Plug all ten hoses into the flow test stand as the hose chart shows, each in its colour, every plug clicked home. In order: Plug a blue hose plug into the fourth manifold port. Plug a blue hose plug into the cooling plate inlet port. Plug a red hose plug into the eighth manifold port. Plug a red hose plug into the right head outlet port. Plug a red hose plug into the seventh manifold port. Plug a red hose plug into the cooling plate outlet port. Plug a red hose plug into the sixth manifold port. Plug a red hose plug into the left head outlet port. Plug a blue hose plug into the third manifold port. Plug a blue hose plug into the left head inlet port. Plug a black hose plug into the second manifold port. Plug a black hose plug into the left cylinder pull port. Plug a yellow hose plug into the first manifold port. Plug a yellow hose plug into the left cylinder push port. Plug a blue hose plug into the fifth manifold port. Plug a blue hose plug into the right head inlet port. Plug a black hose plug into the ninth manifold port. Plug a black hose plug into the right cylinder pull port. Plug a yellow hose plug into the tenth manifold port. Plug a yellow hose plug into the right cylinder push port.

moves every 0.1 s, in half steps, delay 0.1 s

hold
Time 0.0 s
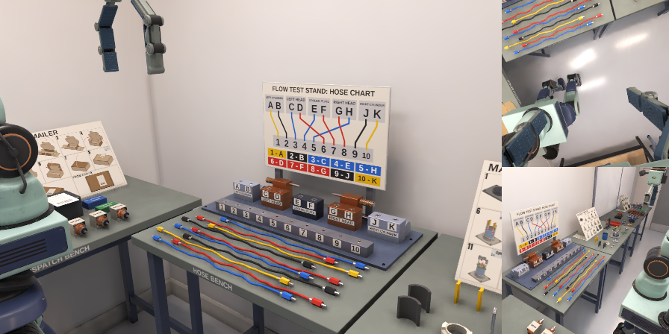C517 R449513432500600501570500428138e363461435

hold
Re501506479
Re502508467
Re502508471
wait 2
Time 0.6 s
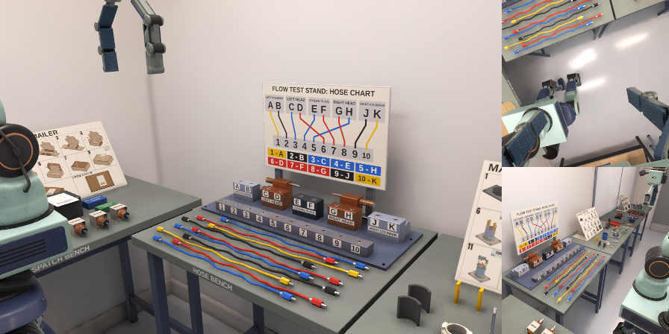C517 R449513432500600501570500428138e363463430

hold
B500499500
B502496501
B504491502
B506486503
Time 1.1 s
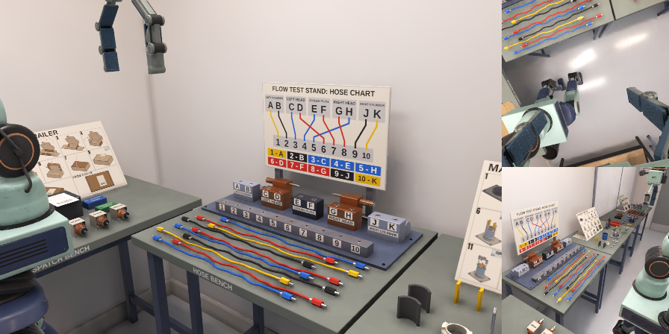C517 R449512432500600501570500428138e363463430

B508481504
B511477505
B512473505
B513470506
B514468507
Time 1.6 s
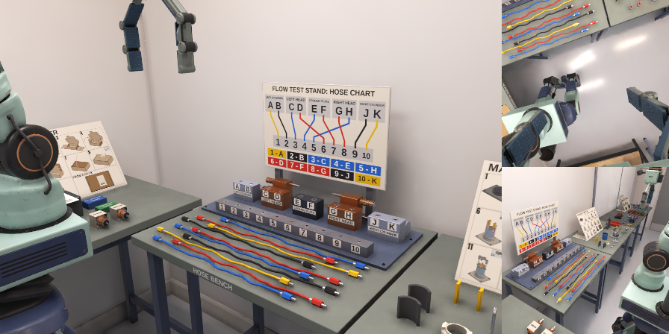C517 R463513428500600500571500429138e375463425

B516466507
B516464507
B516464508
B516465508
B516466507
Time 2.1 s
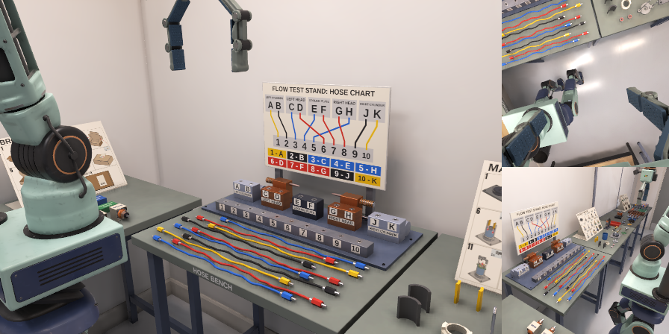C517 R483513423500600501573500432138e395463418

B515467506
B513470506
B512473506
B510478505
B508482504
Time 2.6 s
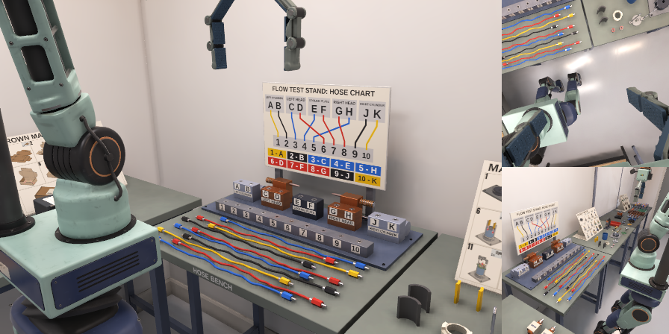C517 R501513419500600501575501433138e414463412

B506486503
B504490502
hold
hold
hold
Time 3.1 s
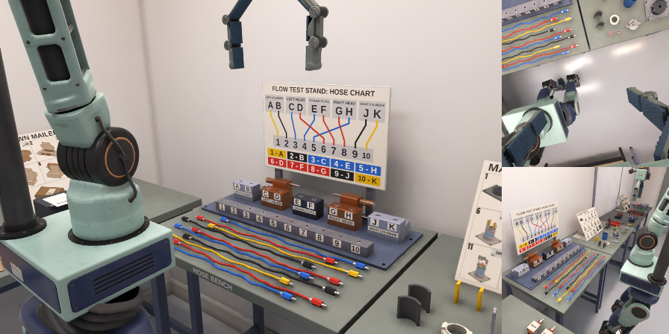C517 R506513418500600501575501434138e421463409

hold
hold
hold
R500506500e500506500
R500516500e500516500
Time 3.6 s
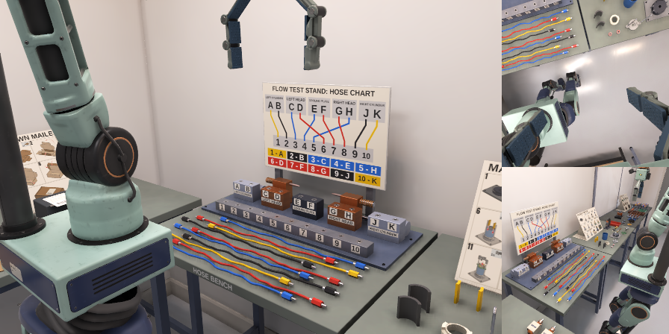C517 R506513418500600501575500434138e421463409

R500524500e500526500
R500532500e500534500
R500540500e500540500
R500546500e498542499
R500552500e498542499
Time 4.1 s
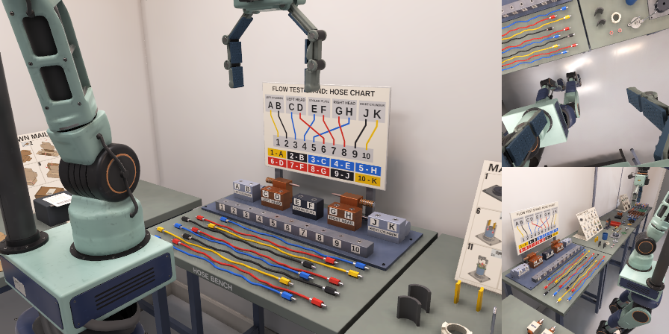C517 R506522418500600501575500434138e421470409

R500548500e498542499
R500542500e499542497
R500542500e500542500
R500542500e500542500
R500542500e500542500
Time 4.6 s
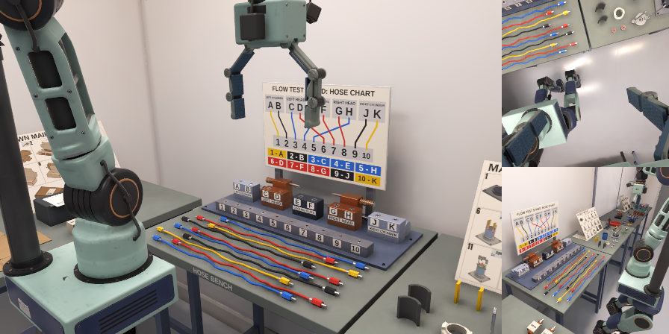C517 R506535418500600501575500434138e421482409

R500538500e500542500
R500540500e500542500
R500542500e500540500
R500542500e500540500
R500538500e500540500
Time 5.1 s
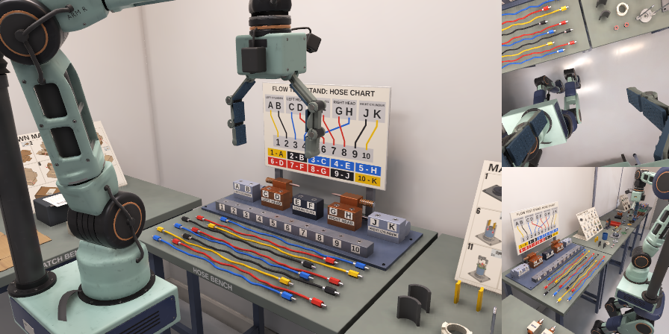C517 R506546418500600501575500434138e421494409

R500536500e500540500
R500540500e500540500
R500540500e500540500
R500540500e500540500
R500540500e500540500
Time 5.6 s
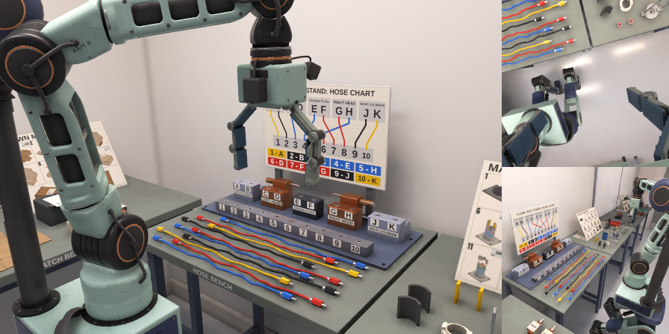C517 R506557418500600501575500434138e421505409

R500540500e500540500
R500540500e500540500
R500538500e500538500
R500536500e499538502
R500538500e500540500
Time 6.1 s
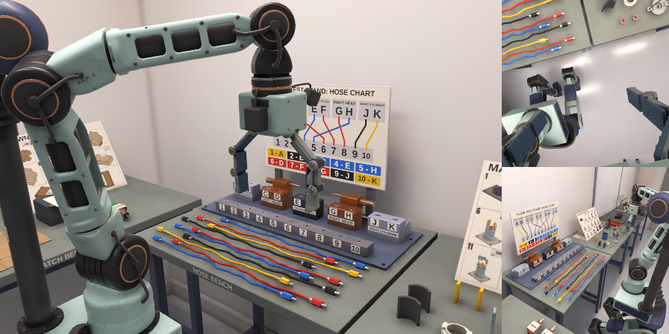C517 R506568418500600501575500434138e421516409

R500540500e500540500
R500542500e500540500
R500536500e500540500
R500528500e501540503
R500518500e501528503
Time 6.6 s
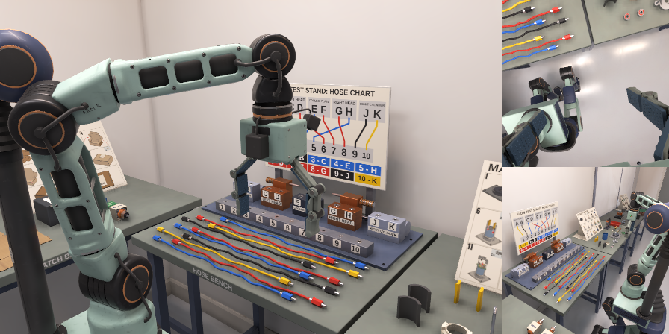C517 R506578418500600501575500434138e421527409

R500508500e502512501
hold
hold
hold
R498504504500502500460
R494508526496508503460
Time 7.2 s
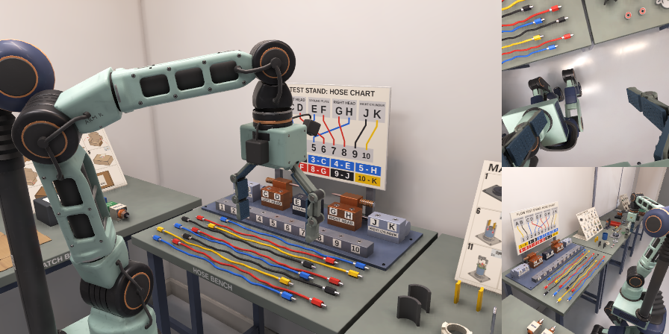C517 R506580418500600501575500434138e421530409

R489514555493516506460
R486520586490526511460
R482526604489534515460e529488551
R481530615488536516460e534488558
R477532618490536517460
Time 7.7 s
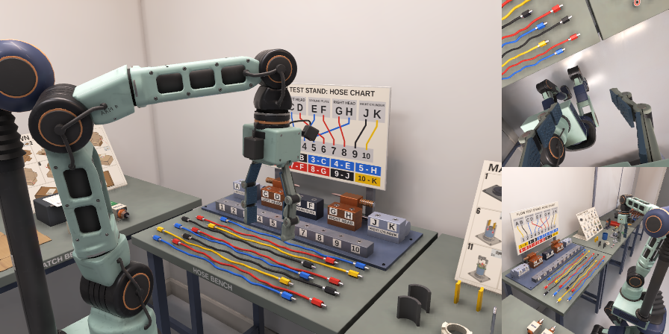C517 R503584436492599494561500421084e424528418

R477532622491538518468
R478532620493540519500
R479532619495540520500
R478532620498540519500
R477530622498538519500
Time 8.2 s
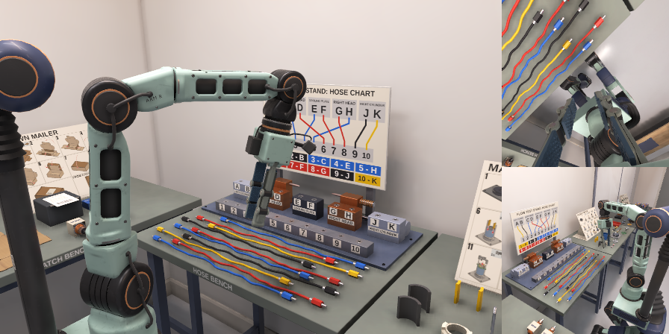C517 R496594472469595492524500403038e438527445

R478530620500538520500
R479530623502538519500
R477526622503534517500
R475524623505532518500
R477524624506532516500
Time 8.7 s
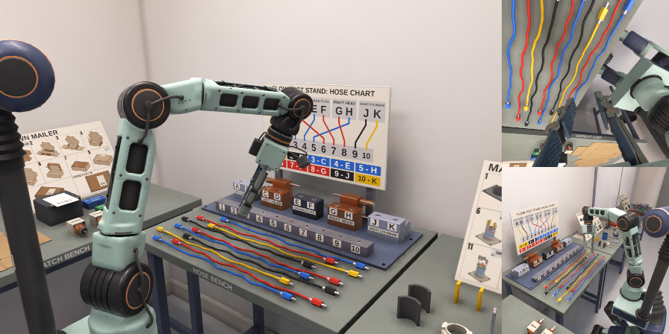C517 R491602502453588502493499400038e445532461

R477522624507534514500
R475520623507532514500e507524550
R475520623508530515500
R476524626509532513500
R476522621511532514500
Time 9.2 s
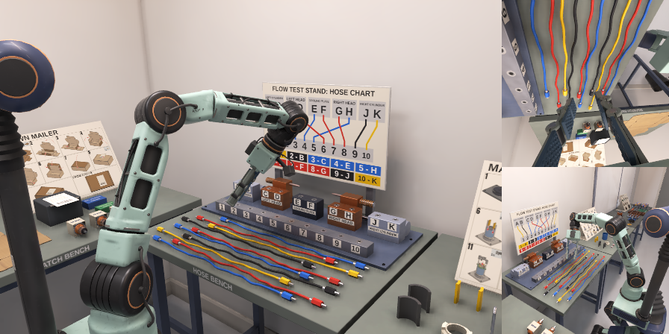C517 R483608536444580520465498407038e449539476

R475524619511532514500
R479530605512530512500
R482534584511528510500
R489538552510524507500
R497538525509520504500
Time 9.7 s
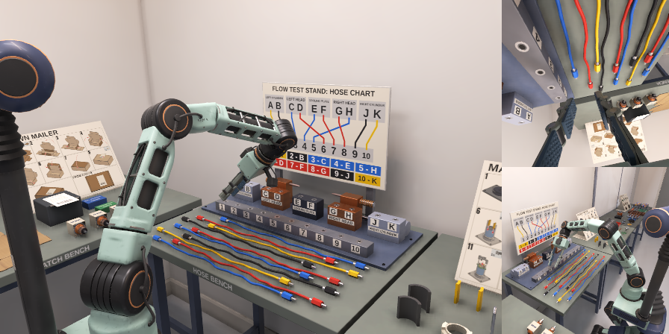C517 R477616565442570541440498420038e450544485

R501522507
R502506501504504500500
hold
hold
R494518504500500500483e495506511
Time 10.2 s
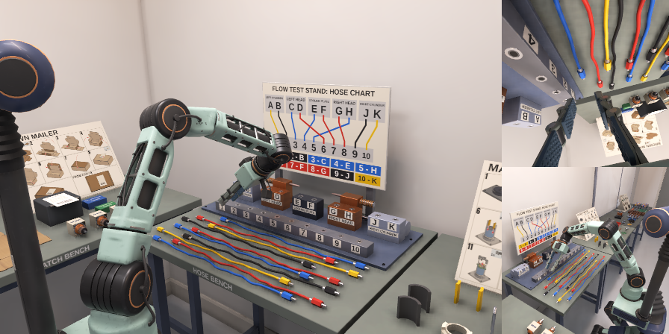C517 R476622569445567550433500426038e449544484

R488538507
R483550508
R484548506
R491544505
R496536503
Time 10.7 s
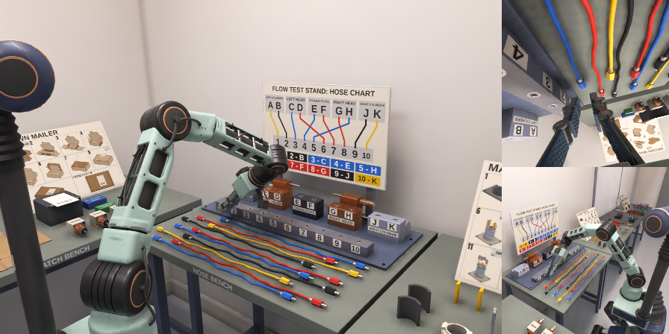C517 R473631570445567550433500426021e448546488

R500526500
R501520498
R500512500
R500506500
hold
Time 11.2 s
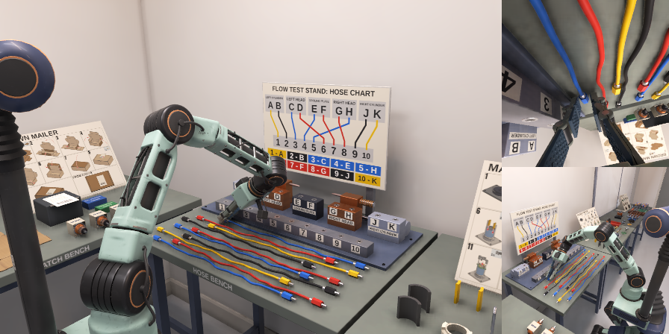C517 R473638570445567550433500426021e450548490

hold
R500498500500500500479
hold
hold
hold
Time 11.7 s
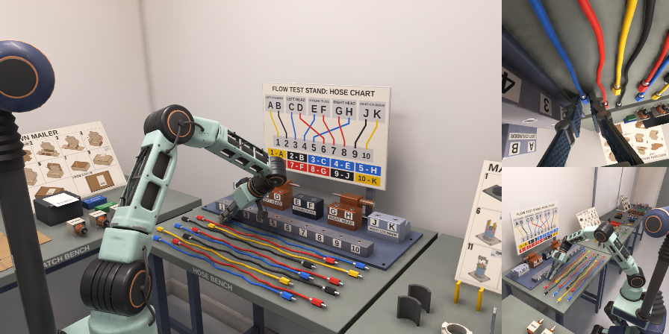C517 R473638570445567550433500426015e450548490

hold
hold
hold
hold
R499474497494494493500
R494446488489486486500
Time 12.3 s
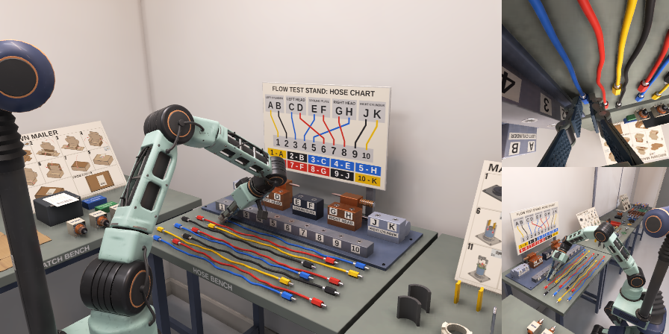C517 R473638570445567550433500426014e450548490

R482432467479472470500
R471434444470458455500
R464442427468450445500e423462461
R463454420471448440500
R464462421476448433500
